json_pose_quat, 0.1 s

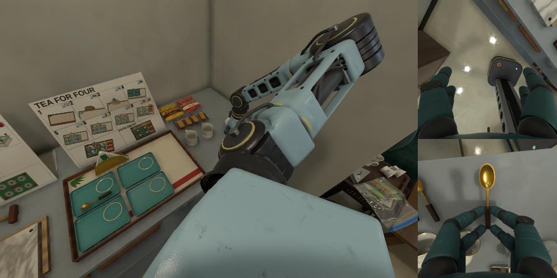R 163 -573 853, 0 -1 -100, 56 83 -1, 6, tips 18 -10 131, 19 12 131, -19 12 130, -19 -10 131. L 346 330 1032, 0 0 -100, 22 -98 0, 112, tips 19 66 131, 19 -66 131, -19 -66 131, -19 66 131. Base. Head -67 49. Camera 82 -72 1399, 26 -60 -75, -92 -40 0
{"right": {"position": [0.163, -0.573, 0.853], "rotation": [0.001, 0.291, 0.957, -0.005], "gripper": 0.006, "thumb": [0.018, -0.010, 0.131], "index": [0.019, 0.012, 0.131], "middle": [-0.019, 0.012, 0.130], "ring": [-0.019, -0.010, 0.131]}, "left": {"position": [0.346, 0.330, 1.032], "rotation": [0.001, 0.994, 0.111, 0.000], "gripper": 0.112, "thumb": [0.019, 0.066, 0.131], "index": [0.019, -0.066, 0.131], "middle": [-0.019, -0.066, 0.131], "ring": [-0.019, 0.066, 0.131]}, "base": [0.000, 0.000, 0.000], "head": [-1.162, 0.852]}

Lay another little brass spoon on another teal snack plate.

{"right": {"position": [0.192, -0.515, 0.862], "rotation": [0.001, 0.369, 0.929, 0.001], "gripper": 0.000, "thumb": [0.018, -0.006, 0.129], "index": [0.019, 0.003, 0.128], "middle": [-0.019, 0.007, 0.128], "ring": [-0.019, -0.005, 0.129]}}
